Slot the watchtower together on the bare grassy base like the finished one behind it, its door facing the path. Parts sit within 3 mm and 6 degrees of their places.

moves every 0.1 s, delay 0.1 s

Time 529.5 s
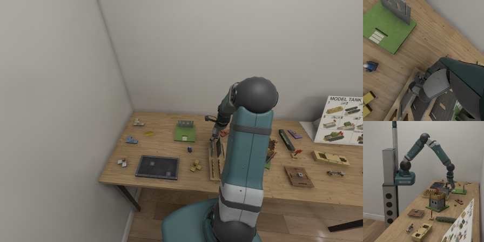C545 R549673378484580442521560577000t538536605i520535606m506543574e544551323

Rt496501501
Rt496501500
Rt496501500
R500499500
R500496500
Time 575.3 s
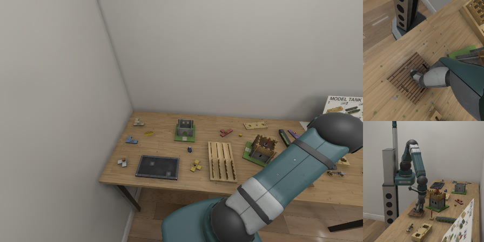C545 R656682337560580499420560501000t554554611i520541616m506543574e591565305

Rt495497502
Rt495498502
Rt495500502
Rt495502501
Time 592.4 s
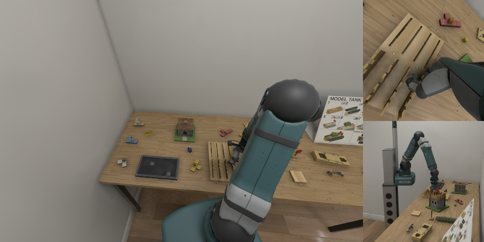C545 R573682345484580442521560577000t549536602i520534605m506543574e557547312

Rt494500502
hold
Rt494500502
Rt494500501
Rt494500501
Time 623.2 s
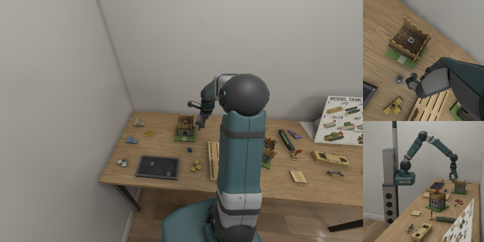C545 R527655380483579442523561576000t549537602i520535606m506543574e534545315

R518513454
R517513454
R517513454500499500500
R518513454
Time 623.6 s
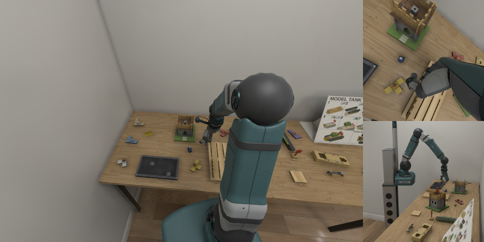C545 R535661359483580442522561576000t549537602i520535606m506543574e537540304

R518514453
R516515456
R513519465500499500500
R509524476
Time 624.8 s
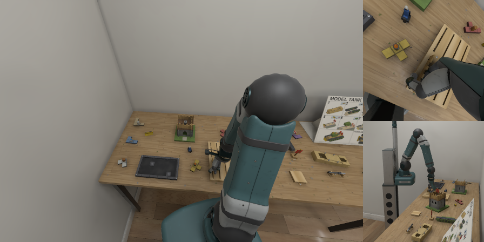C545 R545682333484580442521560577000t549537602i520535606m506543574e543541306

hold
Rt495500501
hold
hold
Rt496500501
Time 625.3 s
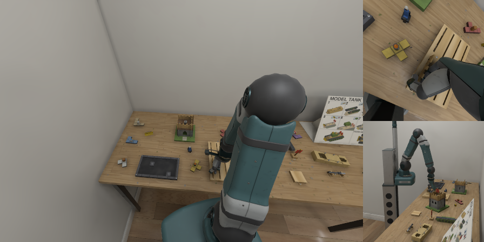C545 R545682333484580442521560577000t545537602i520535606m506543574e543541306

Rt496500501
Rt496500501
Rt496500501
Rt496500501
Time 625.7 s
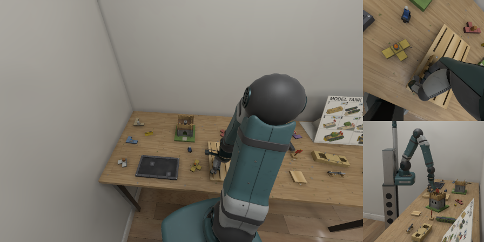C545 R545682333484580442521560577000t540537604i520535606m506543574e543541306

Rt496500501
Rt496500501
Rt496500501
Rt496500501
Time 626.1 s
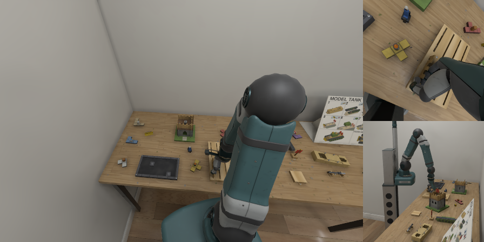C545 R545682333484580442521560577000t536537605i520535606m506543574e543541306

Rt496501500
Rt496501500
R500500500
R500496500
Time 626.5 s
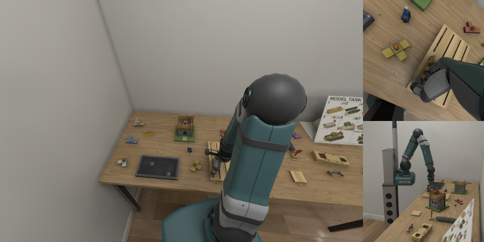C545 R545682333484580442521560577000t535537605i520535606m506543574e543541306

R500490500
R500481499
R499474501500499500500
R494470509500491500500
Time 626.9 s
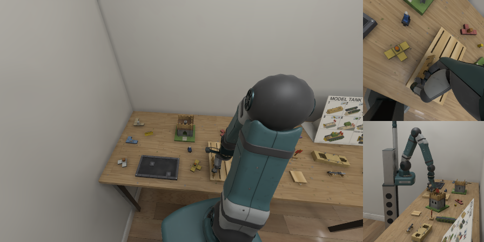C545 R545676332484580442521560577000t535537605i520535606m506543574e542539301

R489471517500483500500
R485479523500478500500
R483487525500474500500
R482492526500472500500
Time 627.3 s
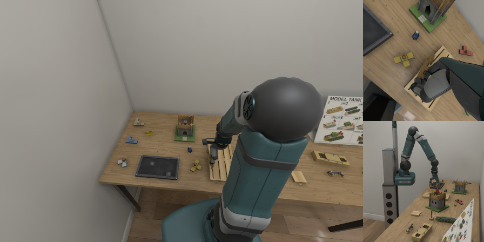C545 R540665340501580440499560580000t535537605i520535606m506543574e538536293

R482493526500473500500
R482492526500473500500
R482492525500473500500
R482492525500473500500
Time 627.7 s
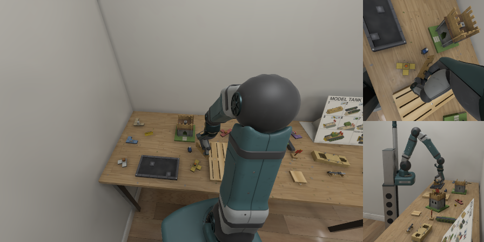C545 R533661352525580446466560573000t535537605i520535606m506543574e535538299

R483492525500473500500
R483493524500473500500
R483493524501473500500
R483492524501473500500
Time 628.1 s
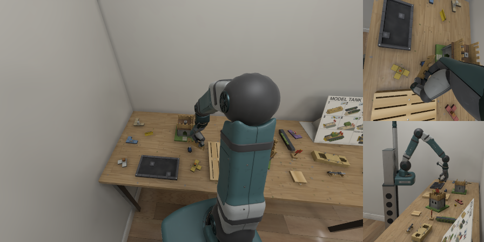C545 R526658363546580461439560552000t535537605i520535606m506543574e531540305

R484492524500473500500
R484492523500473500500
R484492524501473500500
R484492523501472500500
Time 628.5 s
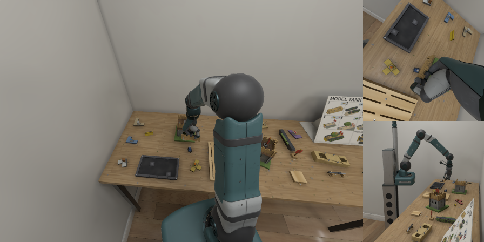C545 R519654375558580483423560523000t535537605i520535606m506543574e527543309

R484493523500472500500
R485492524500473500500
R485492524500473500500
R486493524501473500500
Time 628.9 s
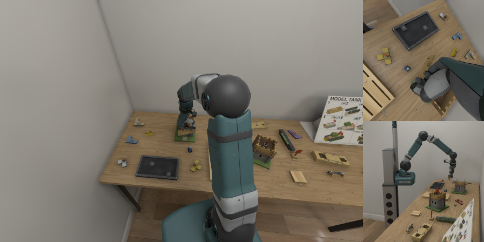C545 R513651386559580509421560490000t535537605i520535606m506543574e524546314

R486494523501473500500
R486494523500472500500
R486495524500472500500
R487496524501473500500
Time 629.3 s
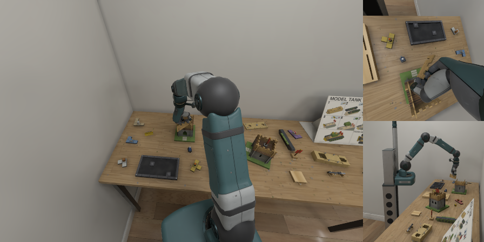C545 R506648398551580533432560458000t535537605i520535606m506543574e520549319

R487496524501473500500
R487496525500473500500
R487497525500473500500
R488499523501474500500
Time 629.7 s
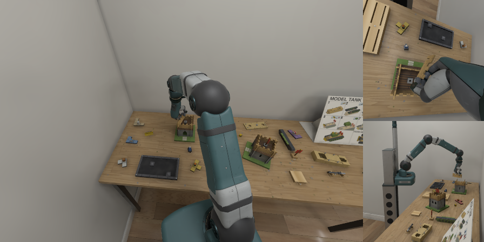C545 R499646410534579551455561435000t535537605i520535606m506543574e517554324

R489501520501477500500
R493507515501484500500
R496512509500491500500
hold
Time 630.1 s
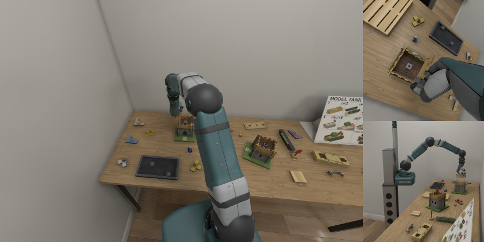C545 R495648418517579559476561425000t534537605i520535606m506543574e515560329

R500502500
R500500499501500500500
hold
hold
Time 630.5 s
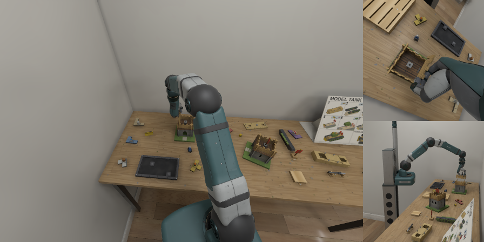C545 R494650418516579559478562424000t535537605i520535606m506543574e515561330

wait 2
R500501500
R499502500
R497503501500501500500
R497504501
R498505500
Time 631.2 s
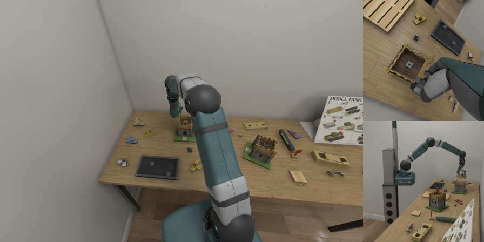C545 R494650418516579559477562425000t534537605i520535606m506543574e515561331

R499505499
R500505500
R501505500
R501505500
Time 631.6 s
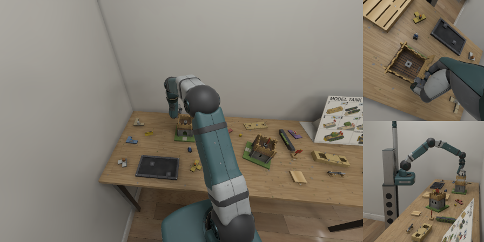C545 R493653418517579559477562425000t534537605i520535606m506543574e514562331

R501505500
R501505500
R501505500
R501505500
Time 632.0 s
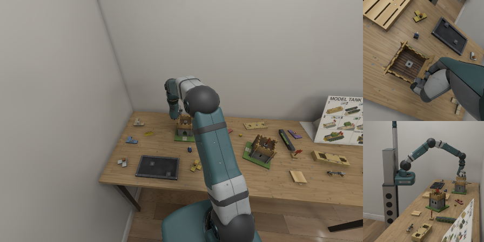C545 R494655418517579559477562425000t534537605i520535606m506543574e514563332

R500505500
R500505500
R501505500
R501504500
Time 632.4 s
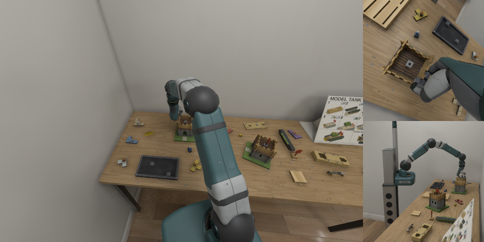C545 R494657418517579559477562425000t534537605i520535606m506543574e514563332

hold
hold
hold
R500501499
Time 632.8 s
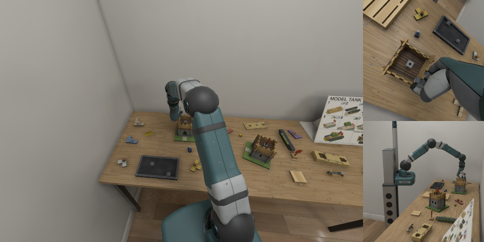C545 R494658418517579559477562425000t534537605i520535606m506543574e514564333

R501503500
R501505500
R500506500
R500505500
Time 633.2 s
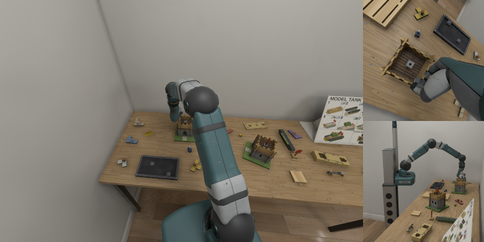C545 R494660418517579559477562425000t535537605i520535606m506543574e514564333

hold
hold
Rt499501500
Rt504501499
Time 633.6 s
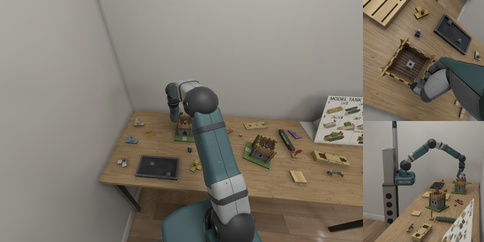C545 R494661418517579559477562425000t535537605i520535606m506543574e514564333

hold
Rt504500499
R500500500t504500499
Rt504500499
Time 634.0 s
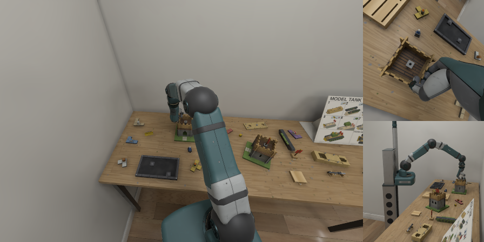C545 R494661418517579559477562425000t539538604i520535606m506543574e514565333

Rt504500498
Rt504500498
Rt504500498
Rt504500499
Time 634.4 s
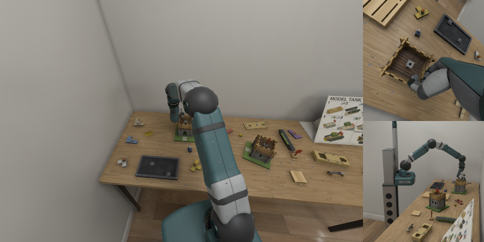C545 R494661418517579559477562425000t544538602i520535606m506543574e514565333

Rt503500499
hold
hold
R499495500
R498491501
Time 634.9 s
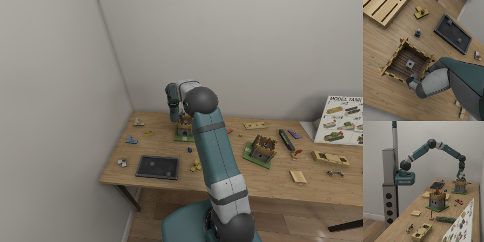C545 R494661418517579559477562425000t548538601i520535606m506543574e514565333

R499488500
R500488500
R500492500
hold
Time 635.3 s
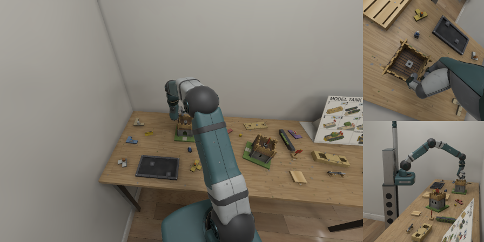C545 R494656418517579559477562425000t548538601i520535606m506543574e514563332

hold
hold
R501493500500501500500t478499505i499520503
R504485499t470500505i500519502
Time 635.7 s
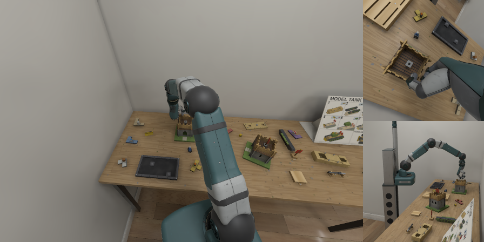C545 R494655418517579559477561425000t548538601i520536606m506543574e514563332

R517482495500504500500i499517502
R531485490500508500500t487501501i498507500
R542489488499511500500i499503500
R547494486499512500500
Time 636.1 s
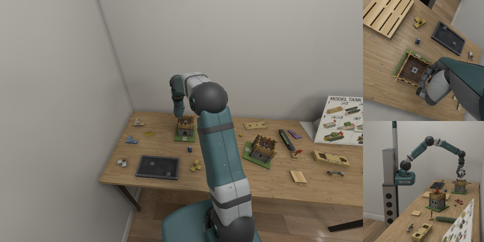C545 R503648416522579558470562427000t518538606i519555608m506543574e518558329

R549496485500513500500
R549496485500513500500
R550496486499513500500
R550497487499513500500
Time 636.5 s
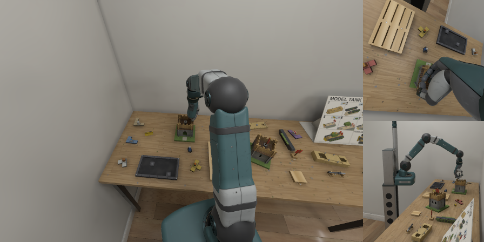C545 R525646409532579552457561434000t518538607i519556608m506543574e527551323

R549497486499513500500
R549496485500513500500
R549496485500513500500
R550497486499513500500
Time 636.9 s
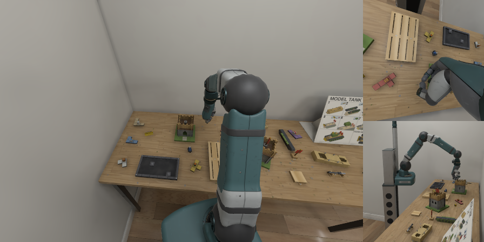C545 R548645402542579545445561444000t518538607i519556608m506543574e535548318

R550497487499513500500
R549497486500513500500
R549496485500513500500
R550496486500513500500
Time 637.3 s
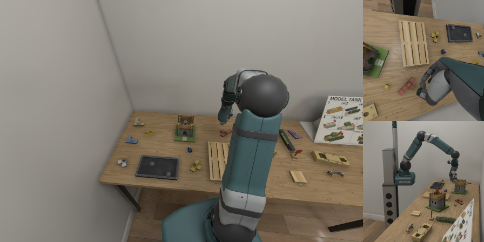C545 R570643396550579535434561455000t518538607i519556608m506543574e543546315

R550496486500513500500
R549497486500513500500
R549497486500513500500
R550497487500513500500
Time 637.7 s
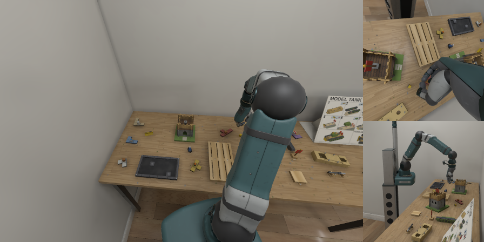C545 R592642389556579524427561469000t518538607i519556608m506543574e551546313

R550498486500513500500
R550499486500513500500
R550499486500513500500
R550499486500513500500
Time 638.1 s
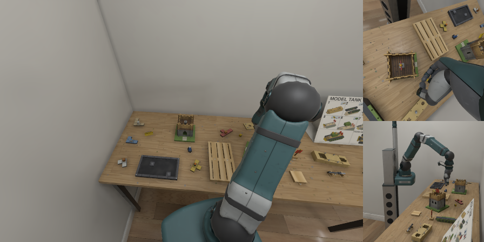C545 R615641382559580513422560484000t518538607i519556608m506543574e560549314

R550499486500512500500
R550501487500512500500
R548507487500513500500
R547514487500512500500
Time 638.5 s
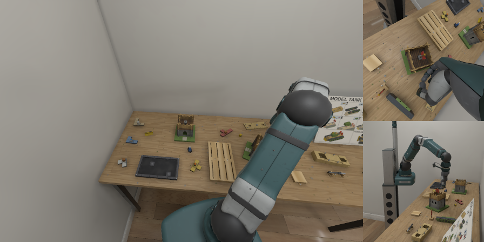C545 R637641376560580501420560499000t518538607i519556608m506543574e571555315

R545521488500511500500
R543526488500511500500
R542529488501511499500
R541529489501510499500
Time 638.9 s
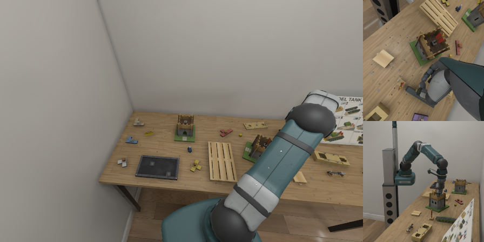C545 R657651370559580489421560513000t518538607i519556608m506543574e584567317

R537530490500509500500
R529531493500507500500
R517526496501504499500
R506518499
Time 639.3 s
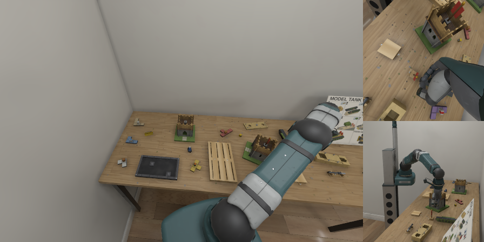C545 R671665365557580482423560523000t518538607i519556608m506543574e596583318

R500509499
R500502500500500500500
hold
R499500500
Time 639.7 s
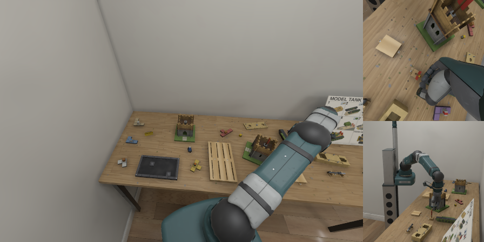C545 R672668365557580482424560523000t518538607i519556608m506543574e597586319

hold
hold
hold
Rt508499500i501494501
hold
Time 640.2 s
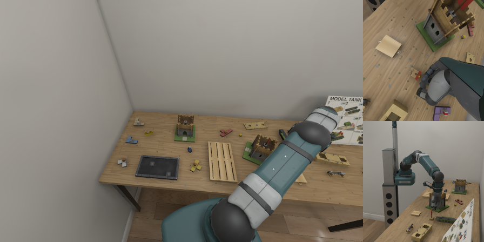C545 R672668365557580482424560523000t518538607i519556608m506543574e597586319

Rt508499500i501494501
Rt508499499i501494500
Rt508499499i501494500
Rt507500499i500494500
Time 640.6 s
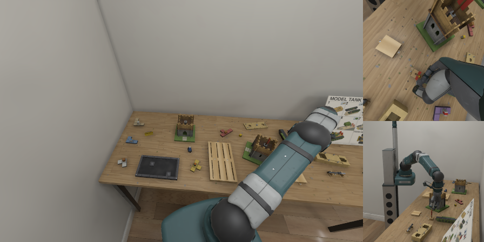C545 R672668365557580482424560523000t529536606i520548610m506543574e597586319

Rt507500499i500493499
Rt507500499i500493497
Rt507500499i500492496
Rt507500499i500494497
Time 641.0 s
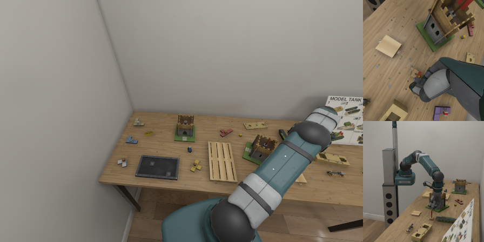C545 R672668365557580482424560523000t538536605i520539608m506543574e597586319

Rt506500499i499496498
Rt506500498
R500501500t502500499
R500505502500502500500t502500499
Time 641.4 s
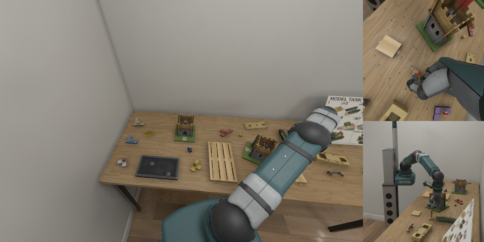C545 R672668365557580482424560523000t546536603i520534605m506543574e597586319

R499511504500503500500t502500499
R499516503
R500517500t502500500
R500513498t501500500
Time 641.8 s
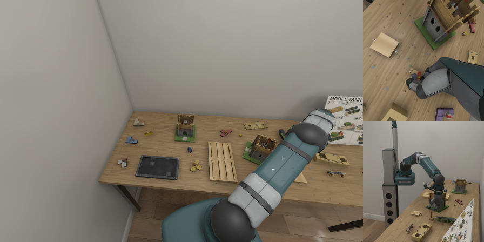C545 R672674366557580481424560525000t548536602i519534605m506543574e598589320

R499510497
hold
hold
hold
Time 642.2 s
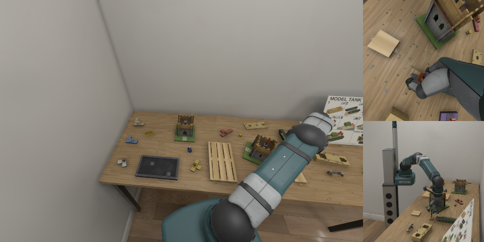C545 R672677365557580481424560525000t549536602i519534605m506543574e598590320

hold
hold
Rt495500502
hold
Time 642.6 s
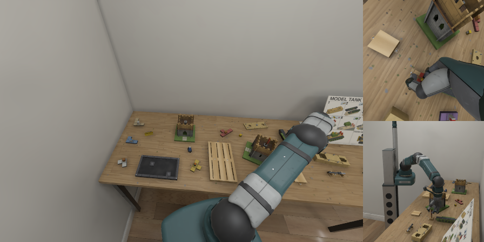C545 R672677365557580481424560525000t548536603i519534605m506543574e598590320

Rt495500501
Rt495500501
Rt495500501
Rt495500501
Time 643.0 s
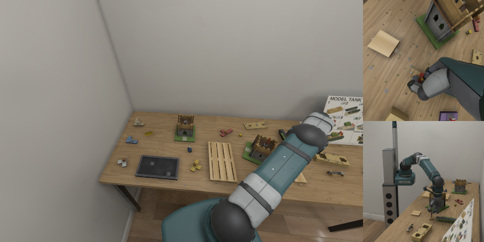C545 R672677365557580481424560525000t542536604i519534605m506543574e598590320

Rt495500501
Rt495500501
Rt495500501
Rt495500501
